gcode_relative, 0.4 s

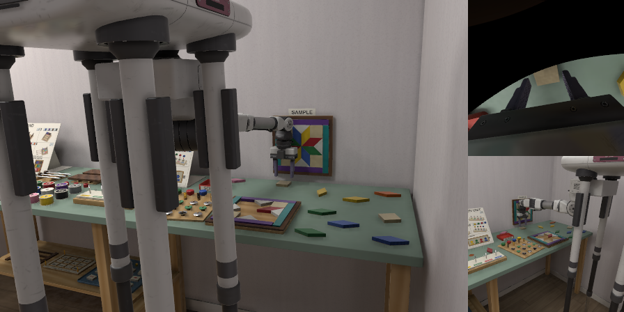R 929 -86 49, -1 0 -100, -9 -100 0, 62. Base. Camera -609 -487 479, 90 37 -21, 37 -93 -4

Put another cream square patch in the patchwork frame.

G91 G1 X-2.2 Y1.2 Z-27.0 A0.0 B0.0 C-0.5 S61.9
